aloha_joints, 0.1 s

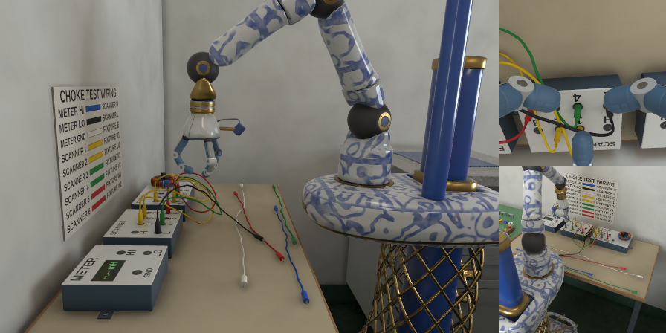R joints -29 26 -19 104 9 51 -50, 498 106 993, 1 -1 -100, 55 83 0, 38, tips 0 -27 133, 23 13 133, -24 14 132. Torso joints 568. Base. Camera 413 1010 1210, -3 -98 -21, -100 3 3
[-0.501, 0.449, -0.323, 1.820, 0.162, 0.889, -0.879, 0.27, 0.000, -0.027, 0.133, 0.023, 0.013, 0.133, -0.024, 0.014, 0.132, 0.568, 0.000, 0.000, 0.000]

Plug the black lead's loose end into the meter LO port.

[-0.561, 0.409, -0.396, 1.928, 0.187, 0.836, -0.585, 0.27, 0.000, -0.027, 0.133, 0.023, 0.013, 0.133, -0.024, 0.014, 0.133, 0.568, 0.000, 0.000, 0.000]
